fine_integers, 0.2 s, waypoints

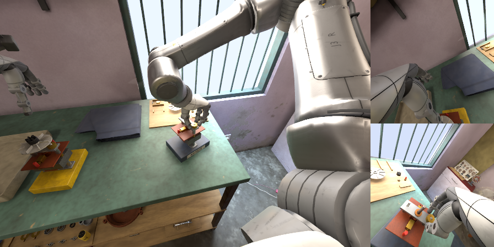R 467 -249 155, 0 -2 -100, 17 -99 2, 22, tips 15 32 134, 26 70 136, 6 70 135, -11 44 63. L 659 191 275, 0 0 -100, -100 0 0, 104, tips 9 10 133, 25 -112 135, 6 -113 135, -11 -113 131. Base. Head -27 41. Camera 131 -38 496, 67 -35 -65, -46 -89 0
46704,-24852,15498,31124,2611,9,2194,1545,3156,13399,2593,6989,13553,594,6953,13534,-1071,4407,6319,65850,19056,27548,22201,-22192,-35,10370,877,989,13310,2491,-11247,13484,648,-11254,13532,-1139,-11329,13127,0,0,0,-4755,7081

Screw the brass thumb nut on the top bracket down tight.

46638,-24887,15529,29870,9168,60,2335,1574,3136,13402,2593,7025,13552,690,7009,13533,-1072,4366,6918,65833,19065,27540,22207,-22194,-24,10370,877,989,13310,2492,-11247,13484,648,-11254,13532,-1140,-11329,13127,-3,1,0,-4751,7079
